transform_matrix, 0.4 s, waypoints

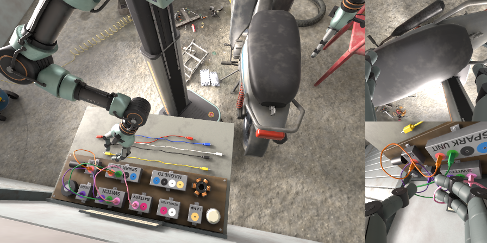R 133 -523 164, -25 -65 -72, 95 -2 -31, 24, tips 0 -21 146, 12 20 147, -12 20 146. L 501 326 221, 0 0 -100, 0 -100 0, 126, tips 0 75 145, 12 -74 147, -12 -74 147. Base. Camera 501 -447 844, -32 24 -91, 76 64 -10
right matrix: -0.191 0.949 -0.249 0.133 0.759 -0.018 -0.651 -0.523 -0.622 -0.314 -0.717 0.164; gripper: 0.024; thumb: 0.000 -0.021 0.146; index: 0.012 0.020 0.147; middle: -0.012 0.020 0.146
left matrix: 1.000 0.000 -0.002 0.501 0.000 -1.000 -0.001 0.326 -0.002 0.001 -1.000 0.221; gripper: 0.126; thumb: 0.000 0.075 0.145; index: 0.012 -0.074 0.147; middle: -0.012 -0.074 0.147
base: 0.000 0.000 0.000

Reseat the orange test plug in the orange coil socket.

right matrix: -0.184 0.947 -0.264 0.064 0.762 -0.033 -0.647 -0.582 -0.621 -0.320 -0.715 0.114; gripper: 0.025; middle: -0.012 0.020 0.147
left matrix: 1.000 0.000 -0.001 0.501 0.000 -1.000 -0.001 0.326 -0.001 0.001 -1.000 0.221
